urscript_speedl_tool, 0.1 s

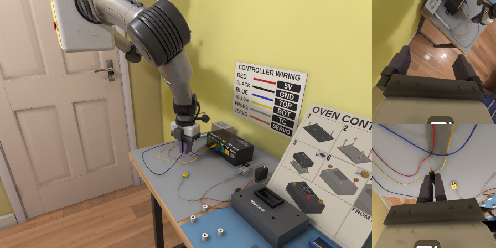R -4 402 728, 0 100 0, 79 0 -61, 8. L -36 134 1174, 39 80 -46, -54 -21 -81, 94. Base. Camera 460, 0 38 92, 100 1 0

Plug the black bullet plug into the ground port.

speedl(in_tool([0.169, -0.044, -0.014, -0.02, -0.03, 0.64]), a=5) # right
rq_move(254) # right
speedl(in_tool([0.000, 0.000, 0.000, 0.00, 0.00, 0.00]), a=5) # left
rq_move(0) # left
set_base([0.000, 0.000, 0.00])
